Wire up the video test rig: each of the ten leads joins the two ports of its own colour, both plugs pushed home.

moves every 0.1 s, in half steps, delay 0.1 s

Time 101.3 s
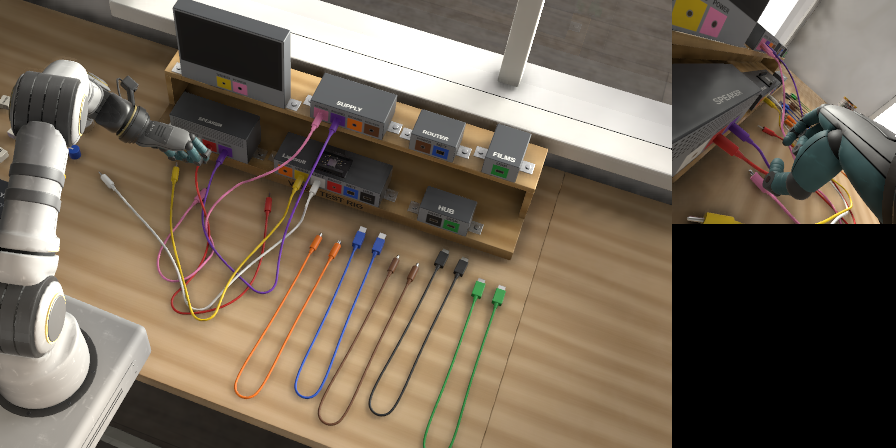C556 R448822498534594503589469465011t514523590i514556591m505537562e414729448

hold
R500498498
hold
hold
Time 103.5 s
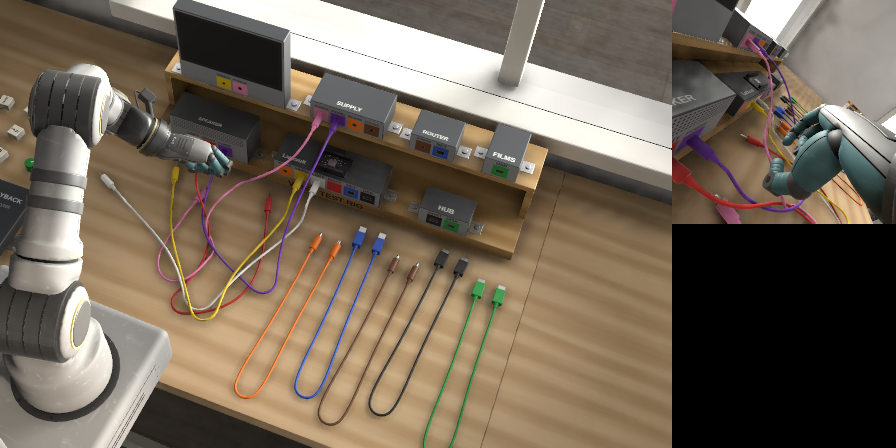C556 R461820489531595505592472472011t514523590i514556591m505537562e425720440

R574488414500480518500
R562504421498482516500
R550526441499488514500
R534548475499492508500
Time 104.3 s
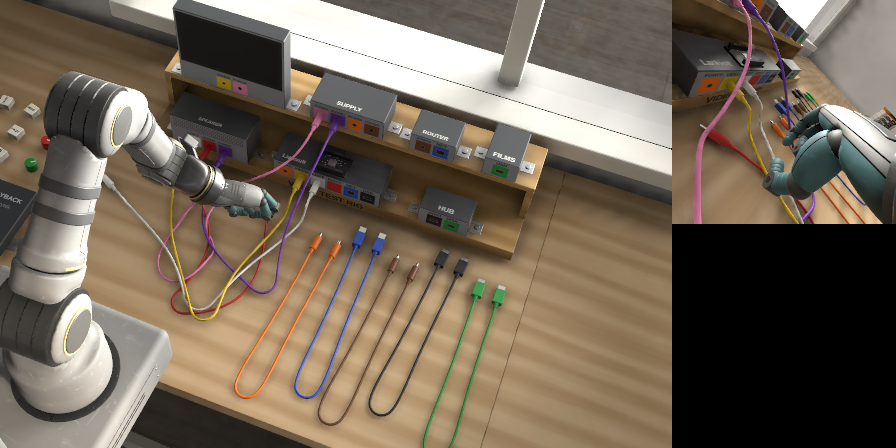C556 R478829477517598508598484486011t514523590i514556591m505537562e434720438

R522510556
R513504533
hold
hold
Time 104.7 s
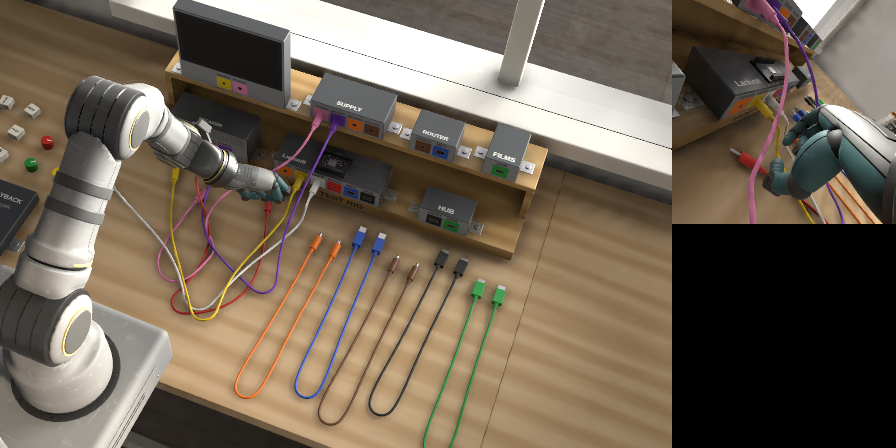C556 R481831486517598508598484486011t514523590i514556591m505537562e436725440

hold
R500498500
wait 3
R503508508500496504500
R504520516501490506500
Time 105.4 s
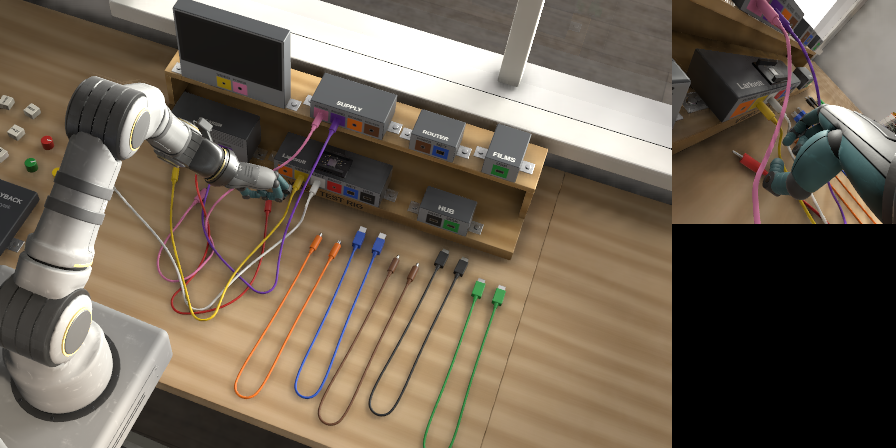C556 R481831487517598508598484486011t514523590i514556591m505537562e436725440

R504530520501488508500
R504536518501488508500
R503536514501490506500
R501536506
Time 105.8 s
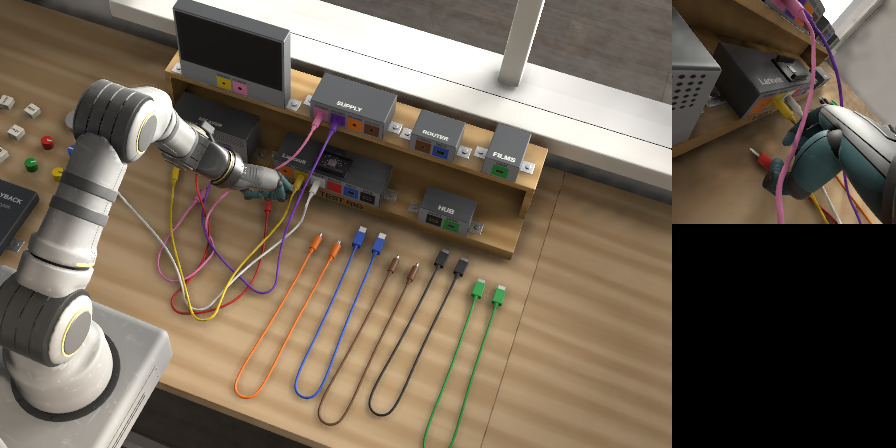C556 R482836490512599510599489493011t514523590i514556591m505537562e437728442

R500530502
R502524500
R504518500
Ri500501500
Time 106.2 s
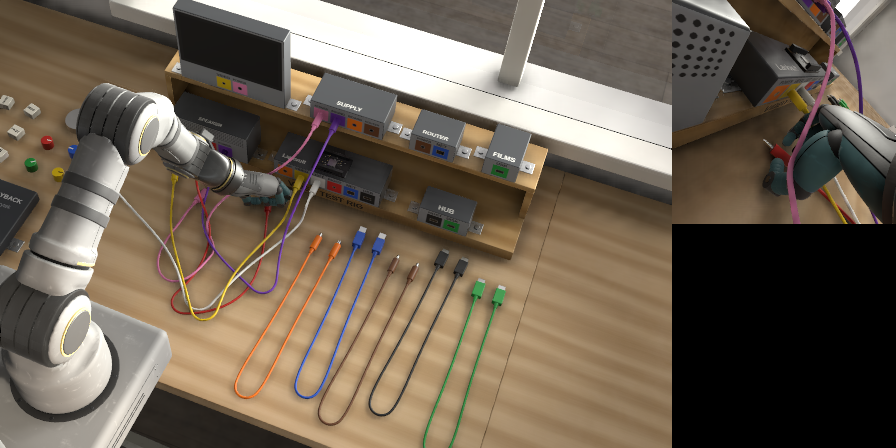C556 R482841490512599510599489495011t514523590i514556591m505537562e438732444

hold
Rt500502500i500497500
Rt500505500i500495500
hold
Ri501495500
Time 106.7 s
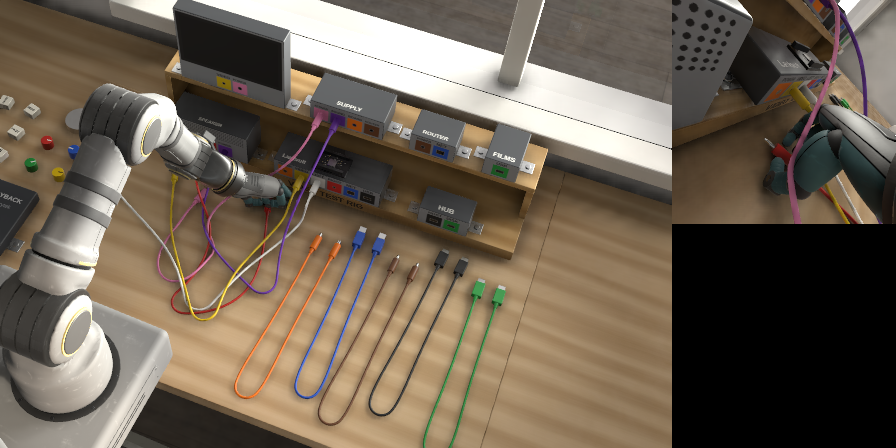C556 R482842490511599510599489495007t514525590i515553592m505537562e438732444

Ri501495500
Ri501495500
Rt500501500i500497500
Rt501502499i501496498
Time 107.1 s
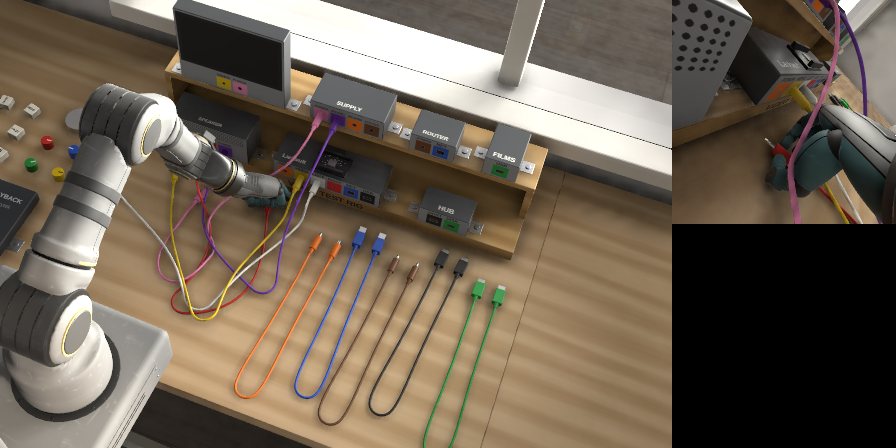C556 R482842490511599510599489495003t514528590i516549592m505537562e438732444

Rt502511494i502489493m500500498
Rt503517490i504483488m500500497
Rt503519489i504482487
R502502500m500500497
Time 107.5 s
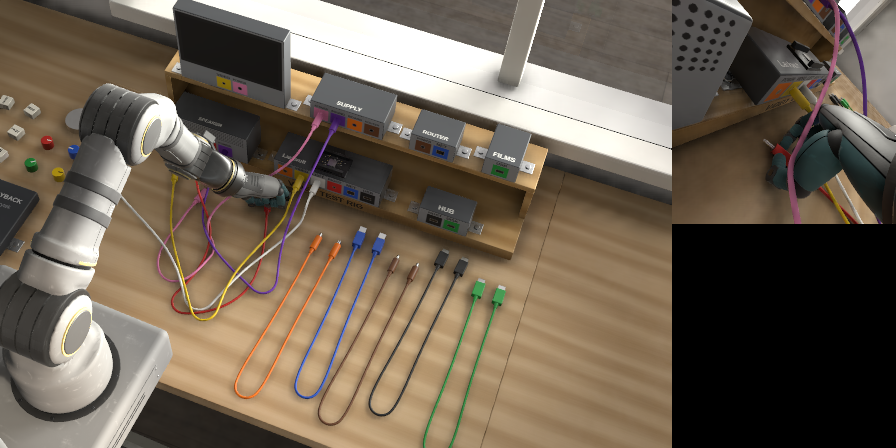C556 R482842490511599510599489495001t515529590i516547591m505537561e438732444

R502504500i504482488m500500497
hold
Rm500500497
R500502500
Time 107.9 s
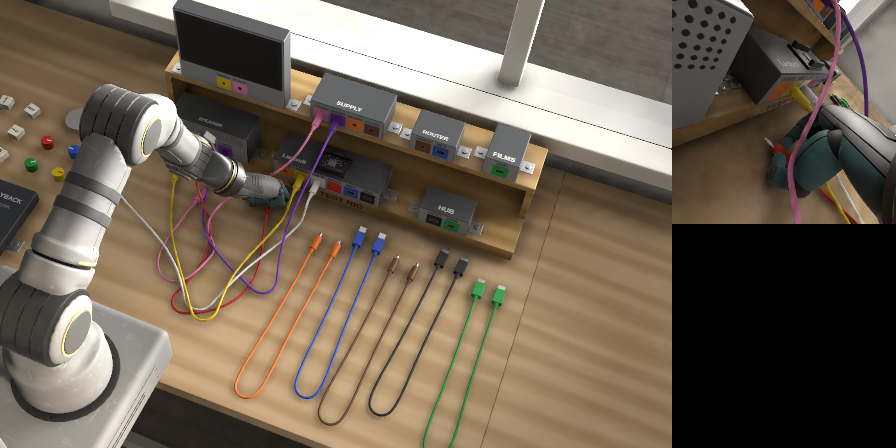C556 R482842490511599510599489495000t515529590i516547592m505537557e438733444

hold
Rt502519489i504481487m500500498
Ri504482487
Rt501514492i503487491m500500499
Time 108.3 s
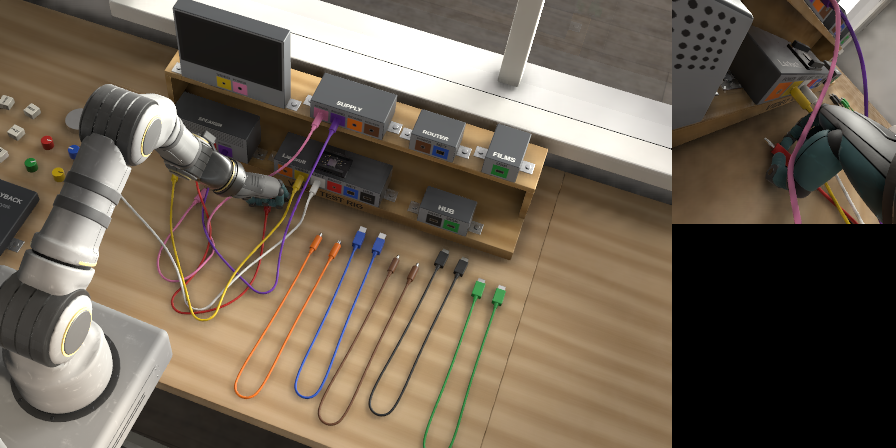C556 R482842490511599510599489495000t515529590i516547592m505537554e438733444

Rt500504498i500498497m500499505
Rt499495501i499508499m500500508
Rt499493502i499510500m500500507
Rt500492501i499510500
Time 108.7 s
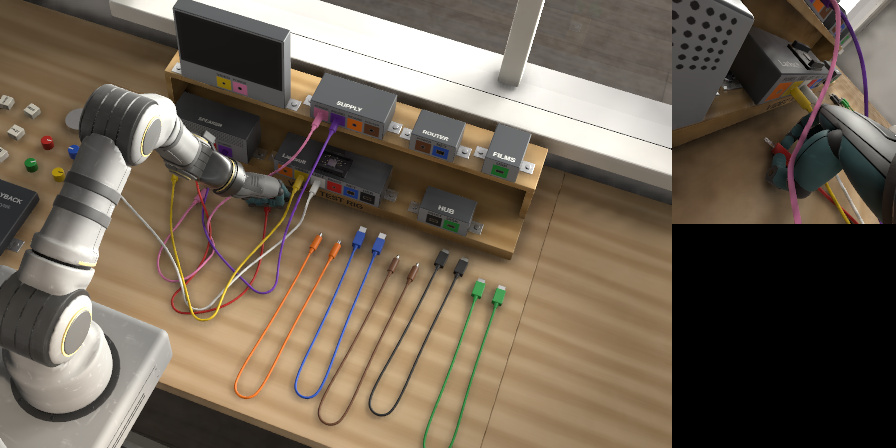C556 R482842490511599510599489495003t515527590i515551591m505536560e438733444

Rt500494500i500505500m500500502
Rt500495500i500501500
hold
hold
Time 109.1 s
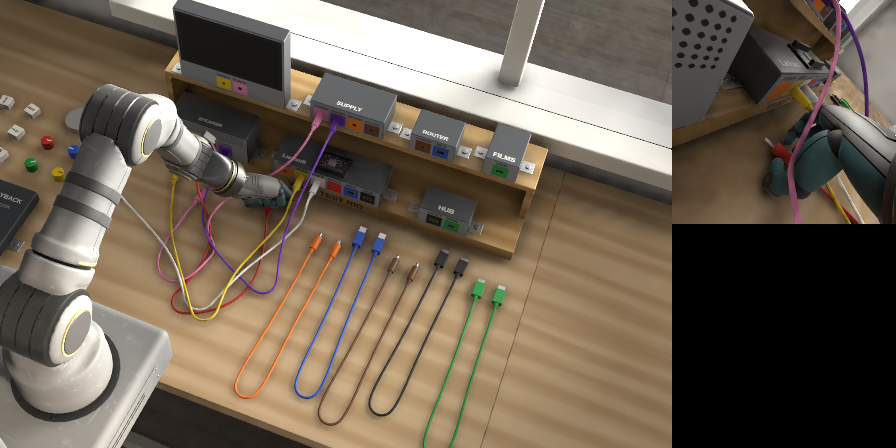C556 R482842490511599510599490495012t515522590i515557591m505536563e438733444

R500488498i500499500
R502472496
R501456492t500500501
R503446488t500501500
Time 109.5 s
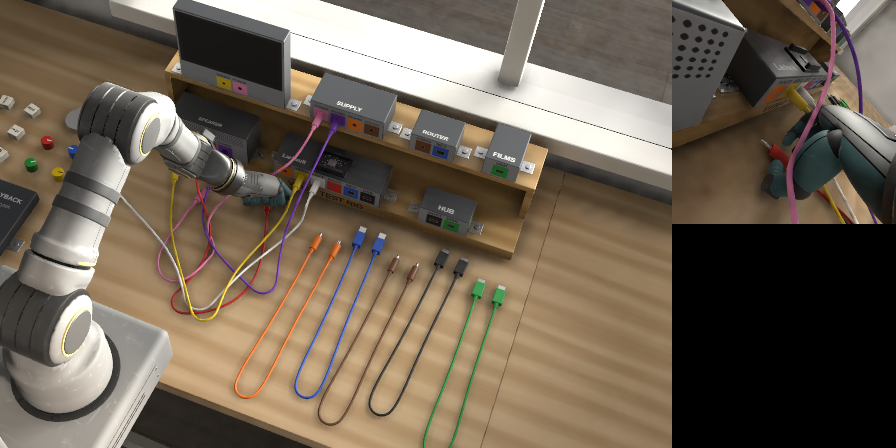C556 R482840490511599510599490495013t514520590i515555591m505536563e438731444

R505448485t500502500
R503460488
R501478492
hold
